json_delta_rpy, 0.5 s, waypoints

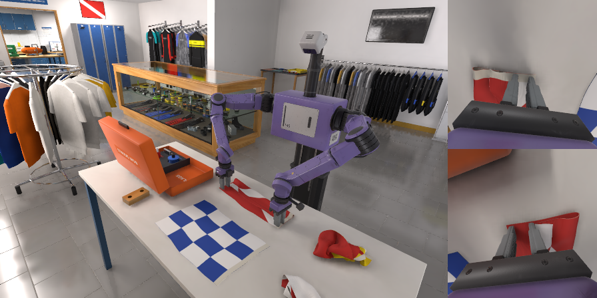R 437 -222 14, -3 0 -100, -99 11 3, 28. L 472 157 15, -5 0 -100, 99 -11 -5, 20. Base. Camera 1297 604 776, -65 -64 -41, -71 71 2

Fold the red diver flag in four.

{"right": {"position": {"x": -9.1, "y": 1.1, "z": -2.2}, "rotation": {"roll": 0.0, "pitch": -0.6, "yaw": 0.1}, "grip": 0.42}, "left": {"position": {"x": -12.6, "y": 1.4, "z": -2.3}, "rotation": {"roll": -0.2, "pitch": -1.7, "yaw": 0.0}, "grip": 0.38}}
